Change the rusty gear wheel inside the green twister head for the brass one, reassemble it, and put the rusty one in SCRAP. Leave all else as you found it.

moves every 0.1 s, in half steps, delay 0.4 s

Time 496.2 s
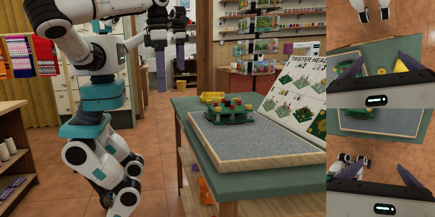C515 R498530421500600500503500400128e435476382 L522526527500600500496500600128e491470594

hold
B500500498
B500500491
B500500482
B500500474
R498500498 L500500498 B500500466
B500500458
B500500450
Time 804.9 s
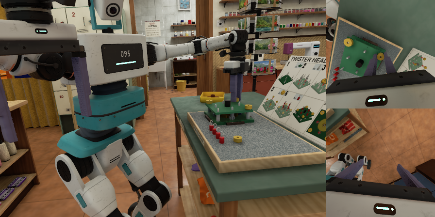C515 R449530339500600500443500418128e376477346 L578560476500600500582500557025e548500544

hold
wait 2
L500500500500492500500
L500500500500452500500e500492498
L500500500500410500500
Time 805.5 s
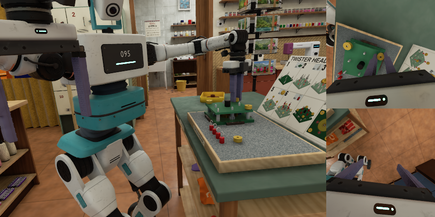C515 R449530339500600500443500418128e376477346 L578560476500600500585500553033e548500544

L500500500500392500500
L500500500500388500500
L500500500500388500500
L500500500500388500500e500494498
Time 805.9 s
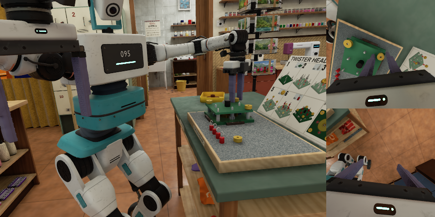C515 R449530339500600500443500418128e376477346 L578560476500600500581500559042e548499544

L500500502500386500500
L500500500500386500500
L500500500500388502500
L500500500500388500500e500494498
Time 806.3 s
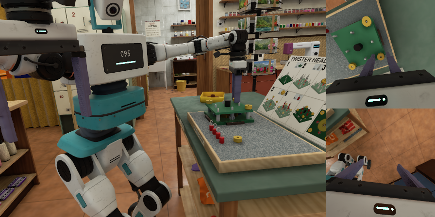C515 R449530339500600500443500418128e376477346 L578560475500600500502500600042e548500544

L498500500500388500500
L498500500500388500500
L500500500500386500500
L502500500500386500500
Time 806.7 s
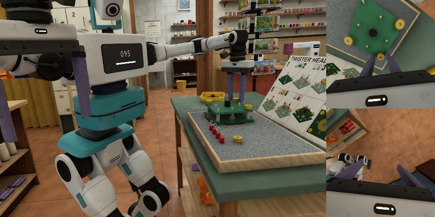C515 R449530339500600500443500418128e376477346 L578560476500600500433500575042e548499544

L500500500500388500500e497494504
L500500500500388498500
L500500500500388498500
L500500500500388500500
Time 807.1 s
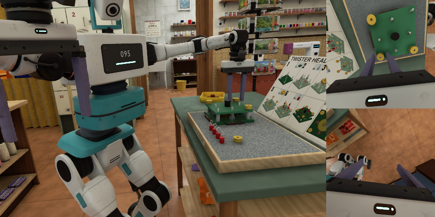C515 R449530339500600500443500418128e376477346 L578560476500600500401500488042e548499544

L500500500500386500500
L500500500500386500500e500494498
L500500500500388500500
L500500500500388500500
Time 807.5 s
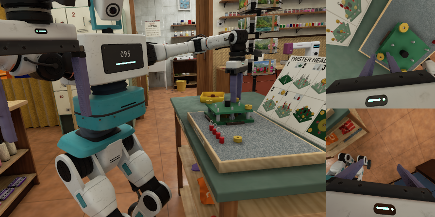C515 R449530339500600500443500418128e376477346 L578560476500600500444500417042e548498544

L500500500500388500500
L500500500500388500500e500494498
L500500500500388500500
L500500500500394500460
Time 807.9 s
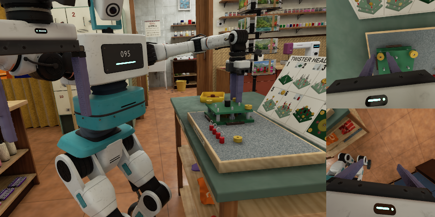C515 R449530339500600500443500418128e376477346 L578560476500600500525500403042e548497544

L500500500500434500460
L500500500500478500460
L500500500500496500464
hold
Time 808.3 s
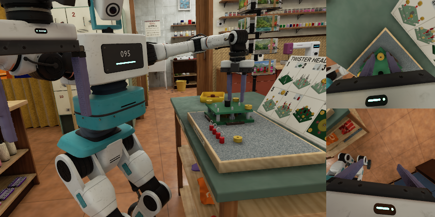C515 R449530339500600500443500418128e376477346 L578560476500600500589500455042e548497545

hold
hold
hold
L500500500502550500500
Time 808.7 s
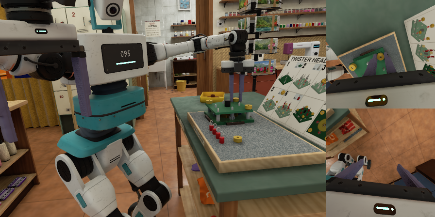C515 R449530339500600500443500418128e376477346 L578560476500600500599500484026e548497545

L500500500502600500500
L500500500500616500500e500496498
L500500500500616500500
L500500500500616500500
L500500500500616500500
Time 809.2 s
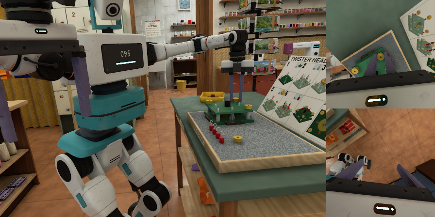C515 R449530339500600500443500418128e376477346 L578560476500600500591500459026e548497544

L500500500500616500500
L500500500500616500500
L500500500500616500500e500496498
L500500500500618500500
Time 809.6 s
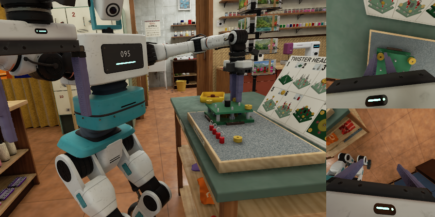C515 R449530339500600500443500418128e376477346 L578560476500600500527500404026e548497544

L500500500500618500500
L500500500500616500500
L500500500500616500500
L500500500500616500500e500498500
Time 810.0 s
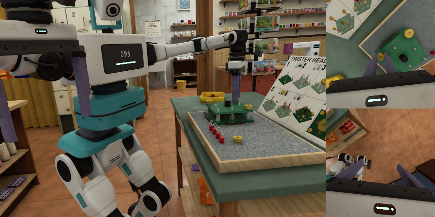C515 R449530339500600500443500418128e376477346 L578560476500600500443500418026e548498545

L500500500500616500500
L500500500500618500500
L500500500500618500500
L500500500500616500500e500500500
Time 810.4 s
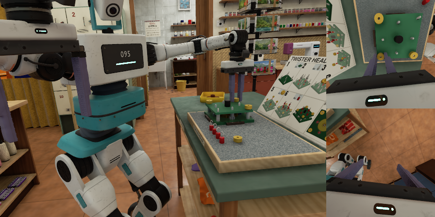C515 R449530339500600500443500418128e376478346 L578560476500600500400500492026e548499545

L500500500500616500500
L498500500500616500500
L498500500500616500500
L498500500500618500500e500494498
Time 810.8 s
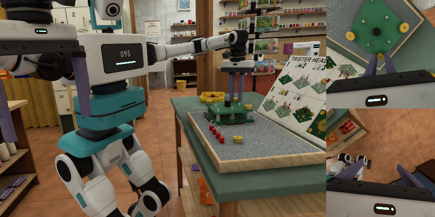C515 R449530339500600500443500418128e376477346 L578560476500600500431500572026e548499544

L498500500500618500500
L500500500500610500500
L500500500500570500500
hold
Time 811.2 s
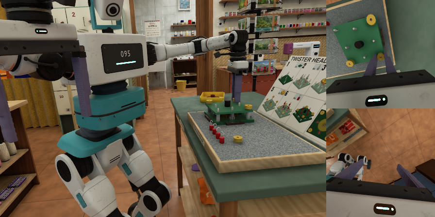C515 R449530339500600500443500418128e376477346 L578560476500600500511500599026e548500544

hold
hold
L500500500500502500517
hold
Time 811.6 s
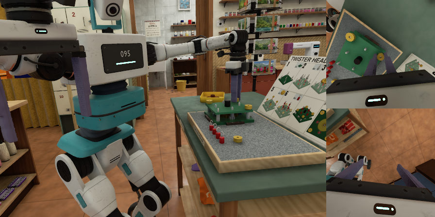C515 R449530339500600500443500418128e376477346 L578560476500600500567500574025e548499544

hold
hold
hold
hold
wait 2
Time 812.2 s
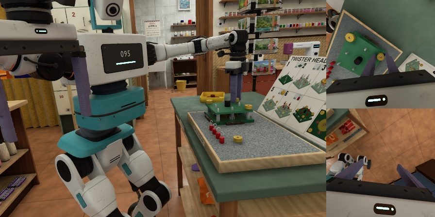C515 R449530339500600500443500418128e376477346 L578560476500600500568500574042e548499544

L500482500
L499462496500498500500
L495454481500484500500
L489458462500466500500
L481474435500440500500
L475492411500418500500e524478431
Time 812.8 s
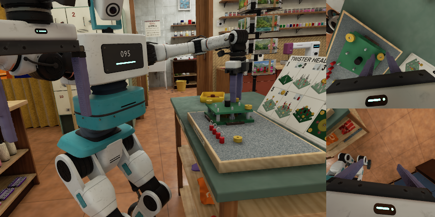C515 R449530339500600500443500418128e376477346 L578559476500600500568500573042e548499544

L470502399500406500500
L469502394500402500500
L467502392500400500500
L467502392498400500500
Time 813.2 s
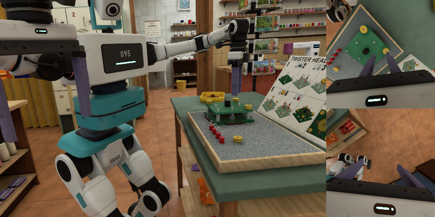C515 R449530339500600500443500418128e376477346 L576550467500600500547500588042e551496537

L469502392498400500500
L469504394498400500500e494480400
L469504394498400500500e488484401
L471502397498400498500e482490404
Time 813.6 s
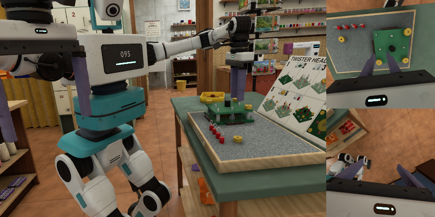C515 R449530339500600500443500418128e376477346 L570550447500600501485499599042e556492517

L473506411498398498500e478492414
L478514426498404498500
L484540441498440500500
L488566456498478500500
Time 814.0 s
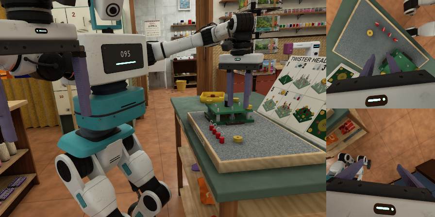C515 R449530339500600500443500418128e376477346 L562551421499600501416499554042e555488495

L494566475
L497548490
L500524498
L500508500
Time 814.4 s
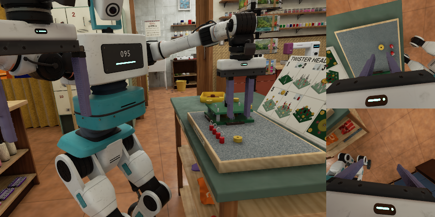C515 R449530339500600500443500418128e376477346 L556555404500600501400500493042e550489478

hold
hold
L500514502
L500526502
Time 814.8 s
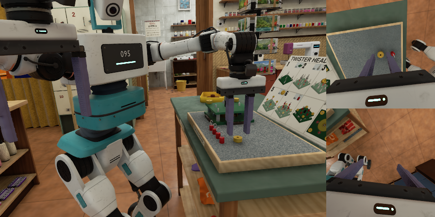C515 R449530339500600500443500418128e376477346 L555566401500600500400500491042e550494475

L502530500
L502524500
L500514500
hold
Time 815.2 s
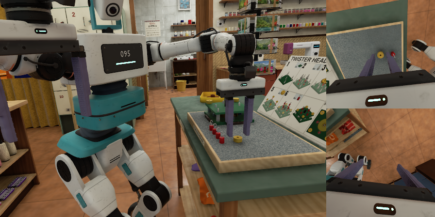C515 R449530339500600500443500418128e376477346 L555568401500600500400500492042e550495476

hold
L500500500500500500460
L500500500500500500460
L500500500500500500460
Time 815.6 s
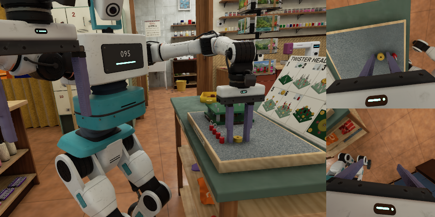C515 R449530339500600500443500418128e376477346 L556572401500600500400500491042e550498476

hold
L500500500500500500464
hold
hold
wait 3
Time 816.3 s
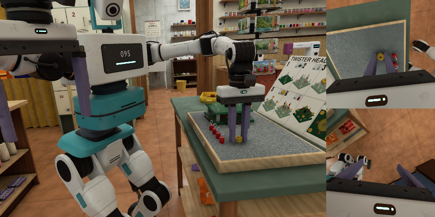C515 R449530339500600500443500418128e376477346 L556572401500600500400500491025e550498476

hold
L500482500
L500458500
L499426504
L499410510500496500500
L497422524500476500500
L494450538502448500500
L493474546502418502500
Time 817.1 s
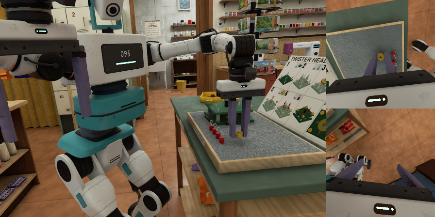C515 R449530339500600500443500418128e376477346 L556566401500600500400500491025e550495476

L495486550500396500500e509474548
L494494558500388500500
L490498565500386500500
L490500567502384502500
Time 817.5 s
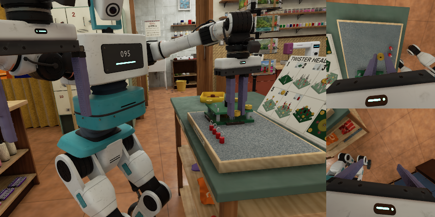C515 R449530339500600500443500418128e376477346 L555552407500600500407500464025e551487481

L492500568502384502500
L492500568502384500500e499480564
L492500568502384500500e495480564
L490500565502384502500e493484562
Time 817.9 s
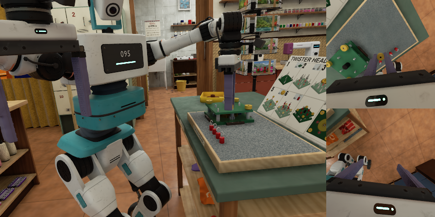C515 R449530339500600500443500418128e376477346 L553551420501600499465500406025e553483494

L493502562500390502500
L494510544502424500500
L497520524502464500500
L499516508502486500500
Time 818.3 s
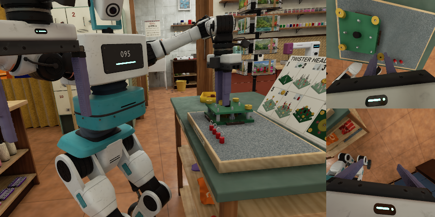C515 R449530339500600500443500418128e376478346 L551551435500600500550499413025e553479508

hold
hold
L500506500500478500500
L502514500500460500500
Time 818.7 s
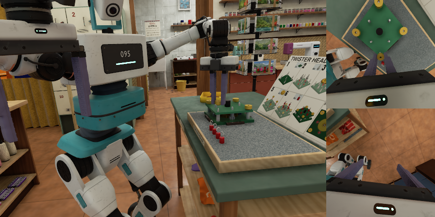C515 R449530339500600500443500418128e376478346 L550554443500600500584500446025e552478518

L500516500500466500500
L500516500500480500500
L500518500
L500516500500498500500
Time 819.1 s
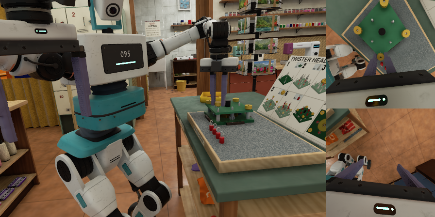C515 R449530339500600500443500418128e376477346 L550555443500600500590500457025e552479518

L500510500
hold
hold
L500502498498550500500
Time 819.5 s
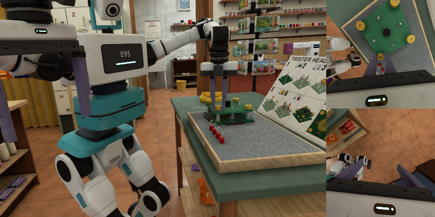C515 R449530339500600500443500418128e376477346 L551558443500600500595500469025e553479517

L500502498498600500500e504510503
L500502498500618500500
L500502498500620500500
L500502498498620500500
L500502498500620500500e504514503
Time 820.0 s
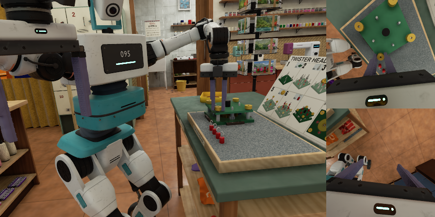C515 R449530339500600500443500418128e376477346 L550559443500600500590500456025e553481517

L500502500500620502500
L500502498500620502500e502508500
L500502500500620500500
L500502500500618500500
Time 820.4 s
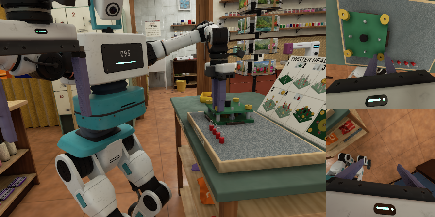C515 R449530339500600500443500418128e376477346 L551559443500600500522500402025e554484518

L500502500500618500500
L500502500500620502500e502508502
L500502500500620502500
L500502500500618500500
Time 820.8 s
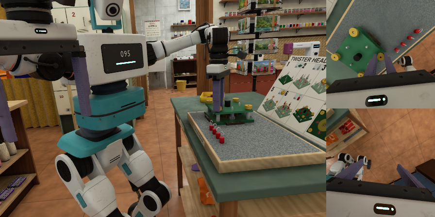C515 R449530339500600500443500418128e376477346 L551559443500600500437500423025e555486518

L500502500500618500500
L500502500500618502500e502508500
L500502500500618500500
L500502500500620500500
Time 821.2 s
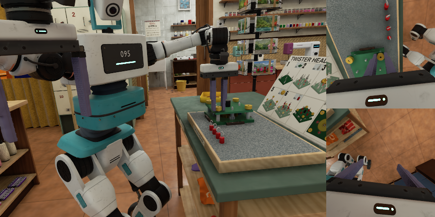C515 R449530339500600500443500418128e376477346 L550559443500600500400500502025e555488518

L500502500500620500500
L500502498500618500500e501504496
L500502498500618500500
L500502498500618500500
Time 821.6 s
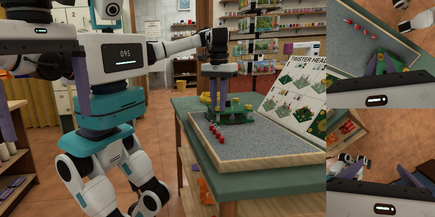C515 R449530339500600500443500418128e376477346 L550559443500600500439500579025e556490518

L500502498500620500500
L500502498500620500500e501504496
L500502498500618500500
L500502498500610500500
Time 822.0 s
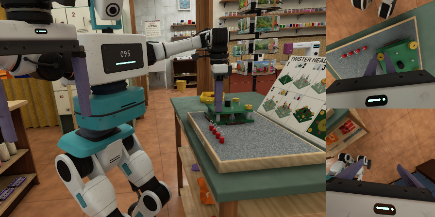C515 R449530339500600500443500418128e376477346 L550559443500600500524500597025e556492518

L500502498500570500500
hold
hold
L500502498500500500500
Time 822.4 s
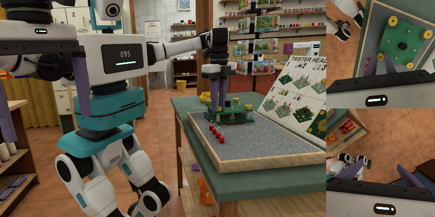C515 R449530339500600500443500418128e376478346 L550559443500600500591500542025e556494518

hold
L500502498500500500516
hold
hold
L500502498500498500500
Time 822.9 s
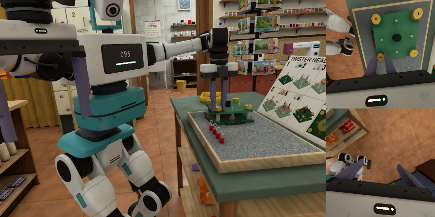C515 R449530339500600500443500418128e376478346 L550559443500600500599500512025e556495518

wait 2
L500500500500492500500
L500500500500450500500
L500500500500404500500e498488498
L500498500500384500500
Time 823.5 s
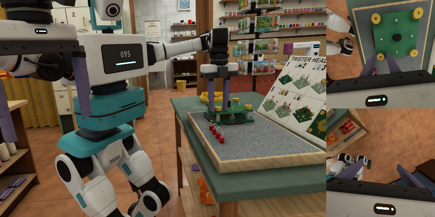C515 R449530339500600500443500418128e376478346 L551559443500600500599500512041e556495518

L500498500500382500500
L500500500500382500500
L500500500500382500500
L500500500500382500500e498488502
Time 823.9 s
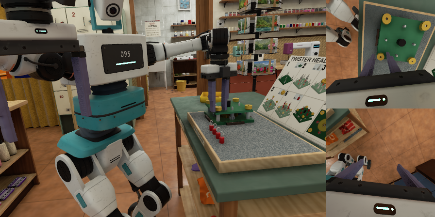C515 R449530339500600500443500418128e376477346 L551560443500600500588500547041e556494518

L500500500500380500500
L500500500500380500500
L500500500500382500500
L500500500500382500500e498486502
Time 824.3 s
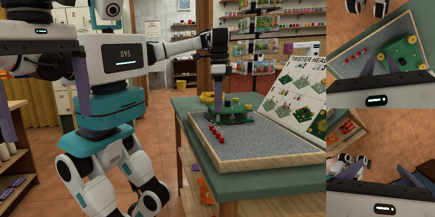C515 R449530339500600500443500418128e376477346 L551559443500600500518500598041e556493518

L500500500500382500500
L500498500500382500500
L500500500500380500500
L500500500500380500500e496484501
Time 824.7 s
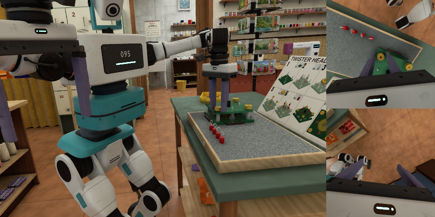C515 R449530339500600500443500418128e376477346 L551559443500600500434500575041e556491518

L500500500500382498500
L500498500500382498500
L500500500500382500500
L500500500500382500500
